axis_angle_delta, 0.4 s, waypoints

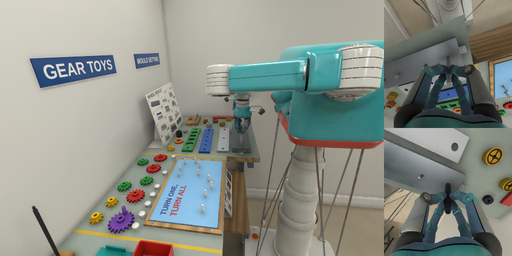R 290 -338 105, 0 0 -100, -33 -95 0, 11, tips 0 -13 124, 13 0 123, 0 11 124, -11 0 123. L 275 -89 107, 0 -1 -100, -48 88 -1, 7, tips 0 11 123, 9 0 123, 0 -9 123, -11 0 124. Base. Camera 275 783 477, 26 -89 -37, -97 -25 -7

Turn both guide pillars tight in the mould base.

right position: 0.1 0.1 0.0; rotation: 0.00 0.01 1.00 18.8; gripper: 2.2; thumb: 0.0 -0.6 -0.1; index: 0.6 0.0 0.0; middle: 0.0 0.7 -0.1; ring: -0.7 0.0 0.0
left position: 0.0 0.1 0.1; rotation: 0.00 0.00 1.00 18.2; gripper: 1.8; thumb: 0.0 0.5 0.0; index: 0.6 0.0 0.0; middle: 0.0 -0.6 -0.1; ring: -0.6 0.0 -0.1
base: 0.0 0.0 0.0
